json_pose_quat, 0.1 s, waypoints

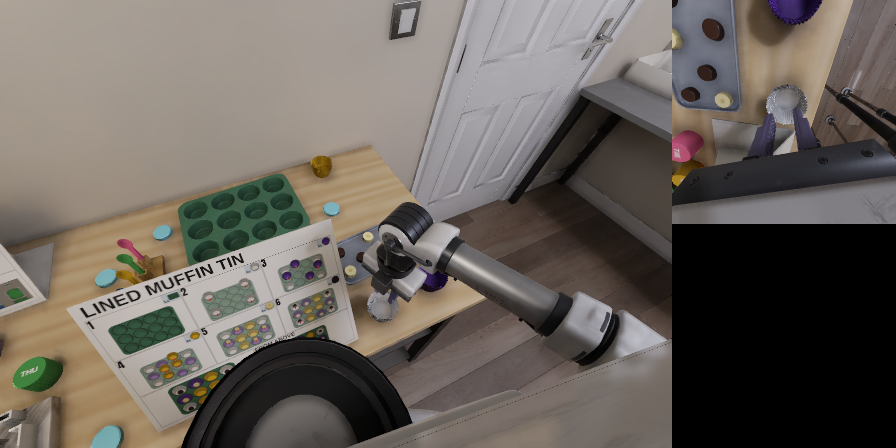R 462 -195 101, 0 0 -100, -86 -51 0, 25. Base. Head -16 52. Camera 242 -21 670, 59 -17 -79, -28 -96 0
{"arm": {"position": [0.462, -0.195, 0.101], "rotation": [0.001, 0.868, -0.496, 0.000], "gripper": 0.025}, "base": [0.000, 0.000, 0.000], "head": [-0.281, 0.908]}

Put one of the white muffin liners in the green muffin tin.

{"arm": {"position": [0.461, -0.196, 0.097], "rotation": [0.002, 0.866, -0.499, 0.000]}, "head": [-0.270, 0.909]}
